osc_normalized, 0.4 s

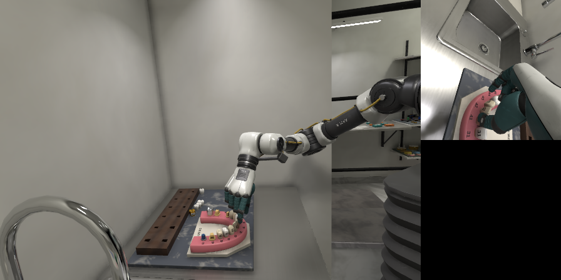R 433 -361 111, 9 -10 -99, 78 62 1, 26, tips 15 18 124, 15 75 125, 6 43 74, -10 40 66, -21 39 60. Base. Camera 808 231 486, -43 -88 -19, -89 45 -9

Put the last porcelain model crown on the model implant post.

[0.007, -0.020, -0.008, 0.009, 0.000, 0.000, 0.45, 0.000, 0.000, 0.000, 0.000, 0.000, 0.000, 0.000, 0.000, 0.000, 0.000, 0.000, 0.000, 0.000, 0.000, 0.000, 0.055, -0.325, 0.206]
